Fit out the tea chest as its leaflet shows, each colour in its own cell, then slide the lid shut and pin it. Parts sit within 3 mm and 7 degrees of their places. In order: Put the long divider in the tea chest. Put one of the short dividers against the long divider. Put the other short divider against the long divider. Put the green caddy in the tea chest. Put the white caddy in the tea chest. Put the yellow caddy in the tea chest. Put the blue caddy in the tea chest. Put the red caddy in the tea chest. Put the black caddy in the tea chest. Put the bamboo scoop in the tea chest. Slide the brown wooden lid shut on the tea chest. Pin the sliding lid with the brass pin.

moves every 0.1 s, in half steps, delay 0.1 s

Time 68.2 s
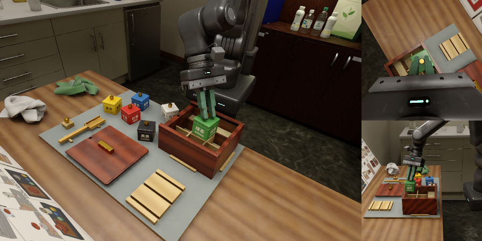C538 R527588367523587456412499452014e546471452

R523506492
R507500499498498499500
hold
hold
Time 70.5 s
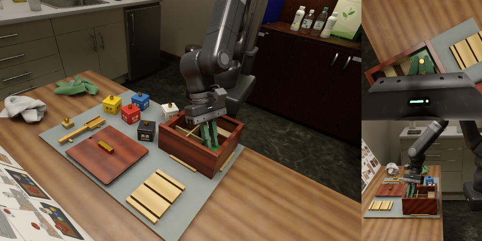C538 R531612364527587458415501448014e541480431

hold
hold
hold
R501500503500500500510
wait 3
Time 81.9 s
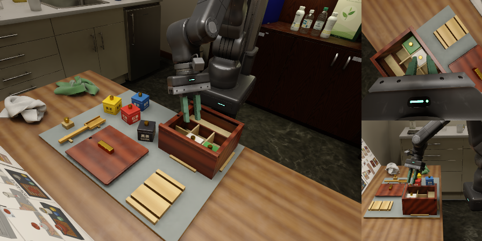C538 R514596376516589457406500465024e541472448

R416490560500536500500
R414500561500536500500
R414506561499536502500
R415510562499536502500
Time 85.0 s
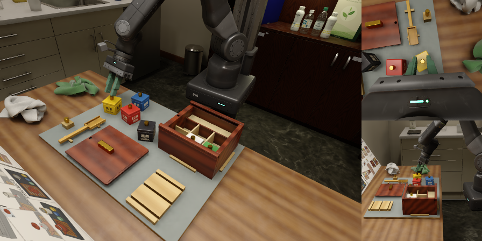C538 R441613428468587462423500564024e507481459

R502522501
hold
hold
R504498500
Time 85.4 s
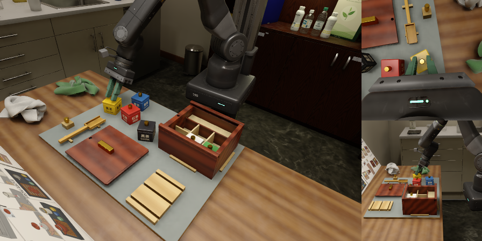C538 R441618428467586462424500565024e503483457

hold
R503500499500500500476
hold
R502498501
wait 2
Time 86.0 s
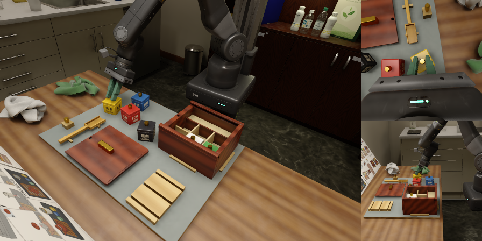C538 R441618428467587462424500565014e503483457

hold
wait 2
R503476499
R505450498500498500500
R519426490500492500500
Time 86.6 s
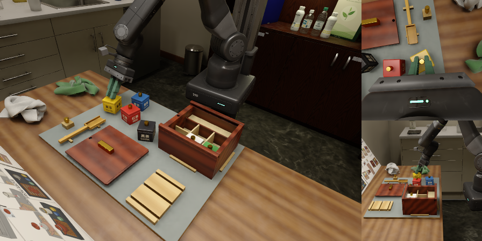C538 R441616428468587462424500565014e504482458

R532412478500484500500
R550418465500474500500
R563436454500466500500
R567454450500464500500
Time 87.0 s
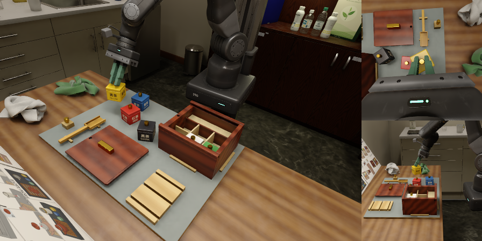C538 R449598422474587458415500552014e519474462

R569464451500462500500
R571472451498462499500
R571478451498462499500
R569484451500464500500
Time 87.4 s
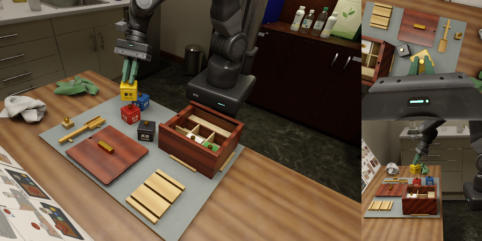C538 R464590411487587452404500526014e530471464

R569486451500464500500
R571488451498462499500
R570490453498462499500
R570494453500464500500
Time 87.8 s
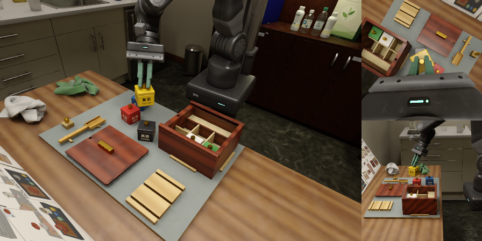C538 R479587401500587450400500498014e535469464

R570496453500464500500
R570498453498462499500
R567500454498464499500
R567502454500464500500
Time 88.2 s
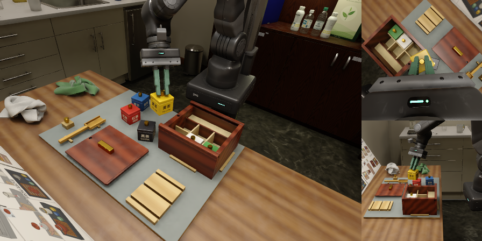C538 R495587390514587452404500471014e537470461

R565506458500466500500
R551510468500472500500
R534510479498482499500
R516506491498490499500
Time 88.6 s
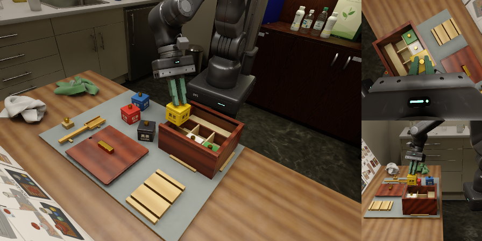C538 R507589382524587457414499450014e538471455

R505500498
R502498501500500500500
hold
R501498503
hold
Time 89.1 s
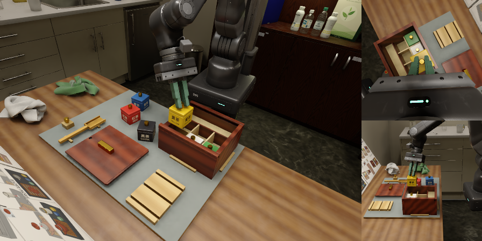C538 R508589381526587457415500448014e538471454

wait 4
R499498502
hold
hold
hold
R500518504501500498500
R499538506
